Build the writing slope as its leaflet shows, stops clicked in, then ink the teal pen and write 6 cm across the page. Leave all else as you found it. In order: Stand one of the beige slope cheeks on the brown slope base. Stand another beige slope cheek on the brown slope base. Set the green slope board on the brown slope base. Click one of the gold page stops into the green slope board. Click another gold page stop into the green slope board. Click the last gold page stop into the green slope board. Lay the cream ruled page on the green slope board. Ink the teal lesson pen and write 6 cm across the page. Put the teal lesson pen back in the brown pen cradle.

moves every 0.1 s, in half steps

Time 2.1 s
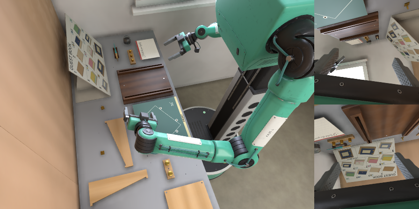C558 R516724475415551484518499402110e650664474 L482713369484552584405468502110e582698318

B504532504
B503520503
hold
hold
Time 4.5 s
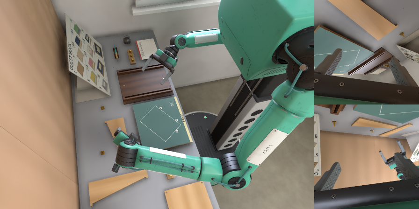C558 R495710419442543431579511440110e616690485 L470727346493579560425456549098e566689300

R491480450515466509500 L480516463477518510500
R491482456517466509500 L479514461479520509500
R492484462517468509500 L479512459479520509500
R494486468519470509500 L479510457478518507500
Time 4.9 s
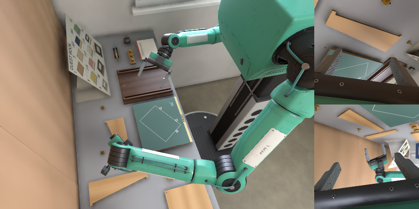C558 R492706409457548424590523463110e600696490 L465731338495588548436461566098e560684297

R496488476521472509500 L481510453478518505500
R497490482521472509500 L481506451478520505500
R495494488523472509500 L481504451478520505500
R494496494525474510500 L481502449476520506500
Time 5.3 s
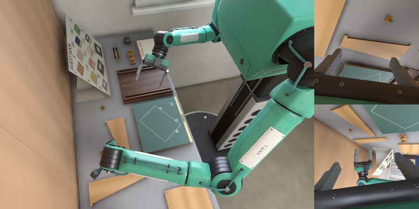C558 R491704404469558425594533487110e584699494 L461733327498594534448470580098e554679294

R492496501527476510500 L481500447476520506500
R490496507529478510500 L480498445478520503500
R487496515529480510500 L480496443478520501500
R485498521531480508500 L480492443478520501500
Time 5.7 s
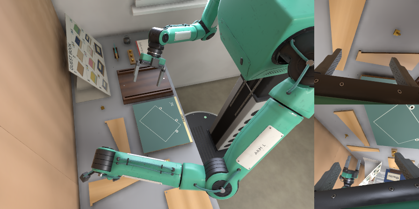C558 R488704406476571434591540510110e569699498 L456733315499598518462483591098e548674291

R484498527531482510500 L480492445476520502500
R480496533531484510500 L483496447478518501500
R479494539533488510500 L487510459484514501500
R475492544535488510500 L490524471488510501500
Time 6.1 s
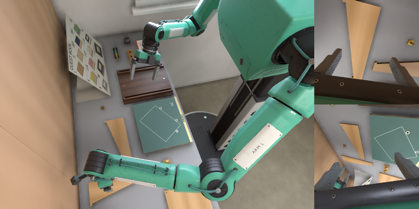C558 R484704412477583450586542530110e556696502 L452733304500600503474497597098e544669290

R473490548535490510500 L495528484492506501500
R469488554535492510500 L500522494
R470488558535494512500 L502512500
R470486558535494512500e448470525
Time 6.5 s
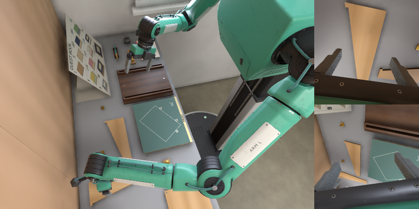C558 R477702424472592471580538546110e544691507 L451738302500600500477500597098e543669291

R471486554531494508500
R475486548526496506500
R482490535520498507500
R489492523514498505500
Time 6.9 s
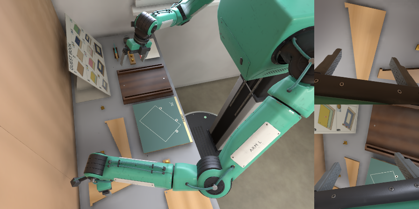C558 R471699434468594489577533555110e536686511 L451738302500600500477500597098e543669292

R497496510
hold
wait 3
R504496500 L504496500
hold
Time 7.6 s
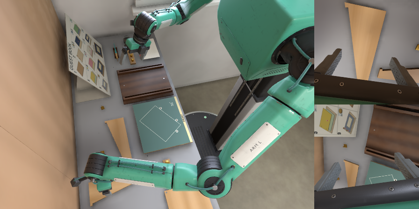C558 R471699435467594491576532557110e535685511 L451738302500600500477500597098e543669291

hold
hold
L504512500
L504530498
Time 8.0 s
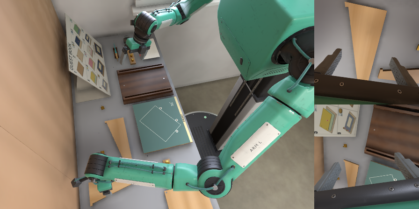C558 R471698435467594491576532557110e535685511 L452740302500600500477500597098e543670292

L504548496
L504556494500502502500
L504554496
L504544498
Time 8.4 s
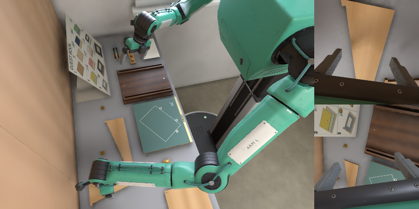C558 R471698435467594491576532557110e535685511 L452752301500600500478500597098e542672295

L502534500
L502524500500500500500
L502512500
hold
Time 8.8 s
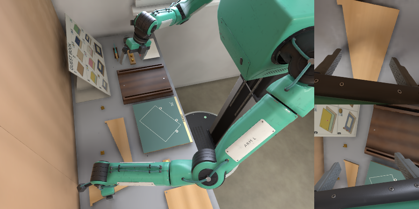C558 R471698435467594491576532557110e535685511 L452757301500600500478500597098e541673298

L502498500
hold
hold
L502502500
L502506500
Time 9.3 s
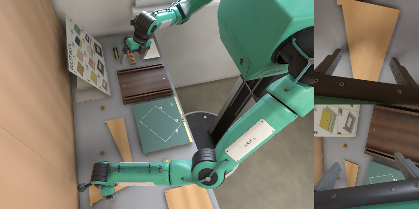C558 R471698435467594491576532557110e535685511 L452757300500600500478500597098e541673299

L502508500
L502508500
L502508500
L502508500
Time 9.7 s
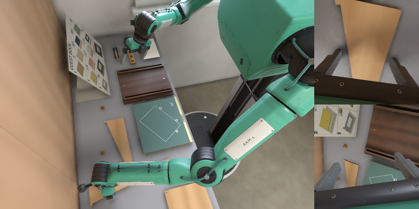C558 R471698435467594491576532557110e535685511 L452759300500600500478500597098e540673300

L502498500
hold
hold
hold
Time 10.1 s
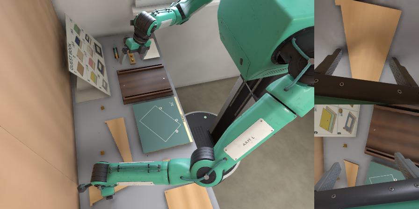C558 R471699435467594491576532557110e535685511 L452759300500600500478500597098e540673300

hold
hold
R502498500500500500460 L504498500500500500460
R502498500500500500460 L504498500500500500460
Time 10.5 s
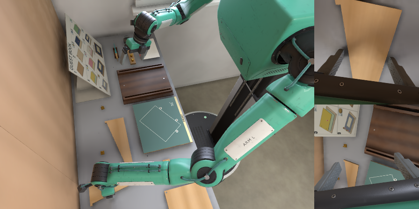C558 R471698435467594491576532557097e535685511 L452759300500600500478500597079e540673300

R502498500500500500460 L502498500500500500460
R502498500500500500460 L502498500500500500490
R502498500500500500476 L502498500500500502490
L502498500500500502490
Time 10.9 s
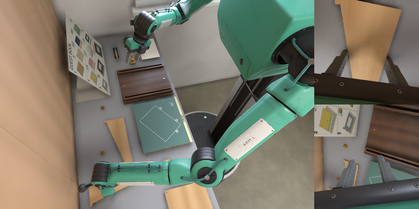C558 R471698435467594491576532557045e535685511 L452759300500600500478500597073e540673300

L502492500
L502476500
L504458500
L504438500
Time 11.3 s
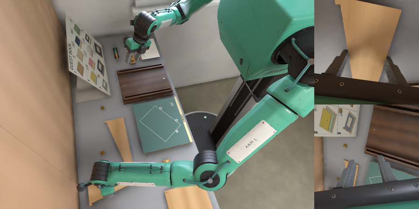C558 R471698435467594491576532557045e535685511 L452753300499600499478500597073e542673297

L504422504500502500500
L505410510498510502500
L509414519496518506500
R502498496500496500500 L514434531495526512500
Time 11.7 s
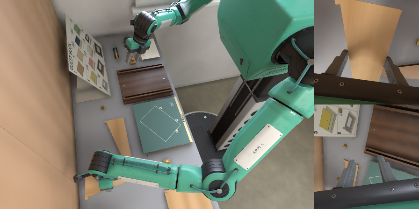C558 R471698435467594491576532557045e535685511 L453735303495600498487502599073e546671290

R501498490498490500500 L516456537493530514500
R501496486496486500500 L517472539491532515500
R501496482496482500500 L515478541491534517500
R500494476496478498500 L515484541491534517500
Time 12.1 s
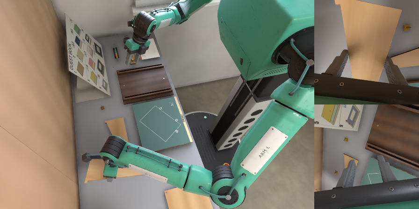C558 R471698431469594485569533565045e534684511 L456730312482598494511508599073e553672285

R500494472494474498500 L515484541493534516500e519498483
R500494472494472498500 L515484539493532514500
R500494472494472498500 L517484541493532514500
R500494472494472498500 L517484541491534517500
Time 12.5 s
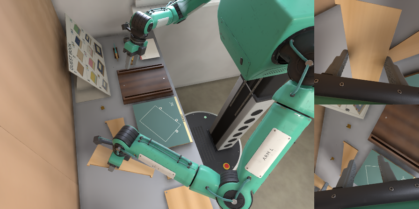C558 R470697425474594476555535576045e531683511 L459727321470595494533517593073e557672281

R500494472494472498500 L517484541491534517500
R500494472494472498500 L515484541491534517500
R502494472494472498500 L515484541491532517500
R502492472494472498500 L515484543493532516500
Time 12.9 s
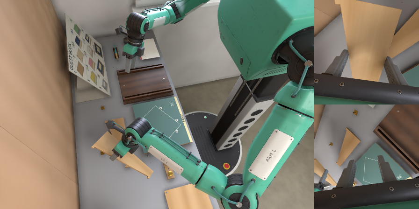C558 R470696419482593467538538584045e527682509 L462724330457590497553528580073e561672279

R502494474494472498500 L517484543493532514500
R502494474494472498500 L517482543491534515500
R500492474494472498500 L517482545491534517500
R500492472494472498500 L517482543491534517500
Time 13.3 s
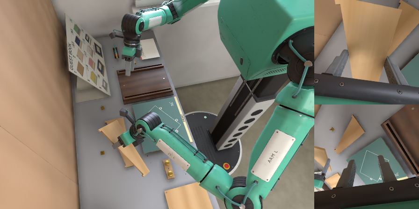C558 R470695413490591460520541589045e523681507 L465721339447585503567540563073e564672277

R502494472494474498500 L517484543491532517500
R502494472494474498500 L517482543493532516500
R502492474494472498500 L517482545493534516500
R502492476494472498500 L517482545491534517500
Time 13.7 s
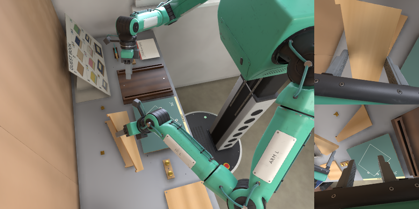C558 R470694407500590456502544590045e519680504 L468717349439578513575552542073e566671275

R502494476494472498500 L517484545491534517500
R502494474494472498500 L519484543491532515500
R502492474496472498500 L519482545493532514500
R502492474496474498500 L519482545493534516500
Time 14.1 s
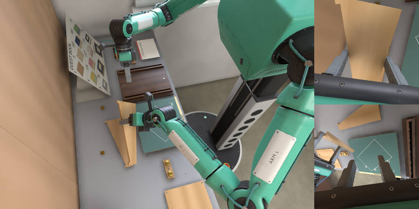C558 R470693402511588454485548587045e514679499 L471714358435572524576562520073e566670274

R502494474494474498500 L519484545491534517500
R502494476494472498500 L519484545491534517500
R501492478494472498500 L521482547491534517500
R502492476494472498500 L521482547491534517500
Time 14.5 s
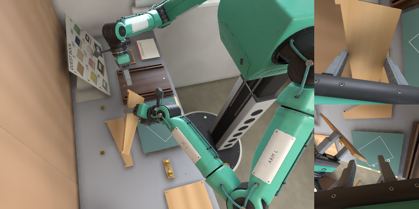C558 R470692396522586453468552579045e509678494 L475711368434566536569572496073e565668273

R502494476494472498500 L521484547493532516500e480482495
R502494476494472498500 L521484545493532516500e478480495
R502492476494474498500 L521482545491534515500e476482496
R503494478496474498500 L523482547491534515500e474482498
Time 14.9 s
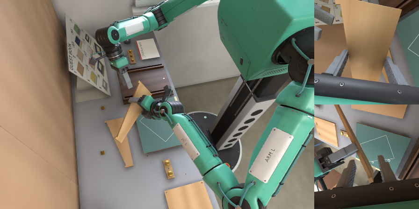C558 R470691391533583455454555569045e505676488 L479708378437561548557578476073e561664272

R503494480496476498500 L523484545491532517500
R501494482496480500500 L521486539493530514500
R501494488496484500500 L516488533495526512500
R503496492498488500500 L514490525497518508500
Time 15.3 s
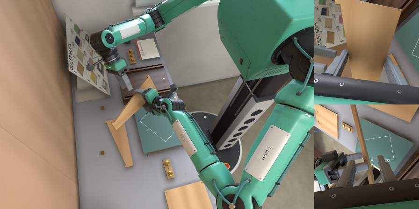C558 R470690387539582458445557560045e501675482 L483705385442558557543582461073e556661272

R504496494498492500500 L509492515496512504500
R502498498 L507496508498506502500
hold
hold
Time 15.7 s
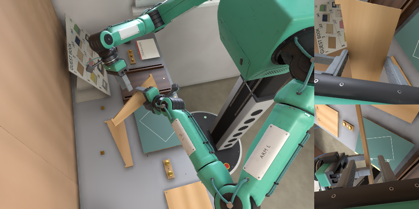C558 R470690387540582459443558558045e500674481 L484705387443557559540582459073e554660272

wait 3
R502498502
hold
hold
R510510495
R515524487
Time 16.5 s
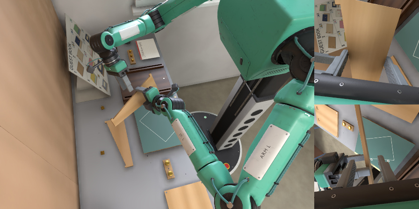C558 R471692386540582459443558559045e501675481 L483705387443557559540582459073e554660272

R523538478
R528546472
R530550472502500500500
R527546476
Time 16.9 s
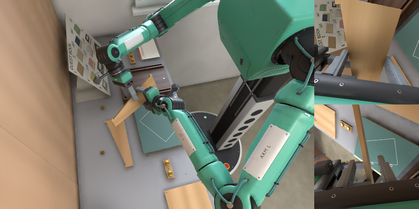C558 R476701381540582459443557559045e504679478 L484705387443557559540582459073e554660272

R521536483
R515524489
R508510495
R504502500
